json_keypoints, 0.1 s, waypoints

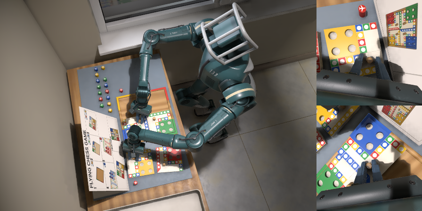R 543 89 48, 25 37 -89, 76 -65 -5, 15. L 639 279 33, 22 35 -91, 85 -53 0, 32. Base. Camera 592 671 1576, -11 -38 -92, -95 31 -2
{"right": {"points": [512.7, 43.9, 154.9, 530.0, 100.0, 48.8, 556.5, 77.4, 46.9]}, "left": {"points": [612.3, 236.8, 142.5, 660.9, 265.5, 33.4, 616.7, 292.8, 33.3]}, "base": [0.0, 0.0, 0.000]}

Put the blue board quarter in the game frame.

{"right": {"points": [511.8, 45.0, 151.9, 536.8, 96.9, 46.2, 552.0, 84.0, 45.3]}, "left": {"points": [610.3, 237.2, 142.7, 660.7, 265.3, 34.3, 616.7, 292.9, 33.4]}, "base": [-0.2, 0.0, -0.001]}
